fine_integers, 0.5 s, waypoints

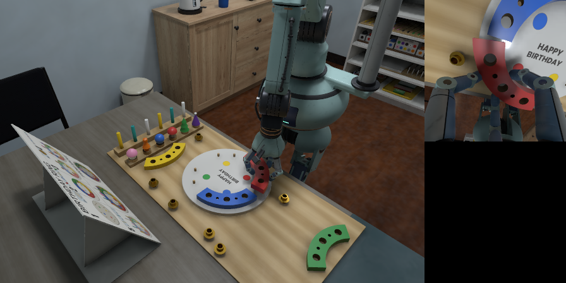R 342 136 71, 0 0 -100, -25 -97 0, 50, tips 0 -32 146, 32 18 146, -26 15 145. Base. Camera 934 518 744, -54 -56 -63, -72 69 0
34160,13601,7061,31165,-3917,-58,5016,0,-3233,14565,3188,1801,14630,-2631,1503,14533,0,0,0

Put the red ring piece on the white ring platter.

34130,13049,6088,30939,-5594,-53,3518,0,-2598,14401,2007,945,14228,-1934,1498,14428,-2,-4,0
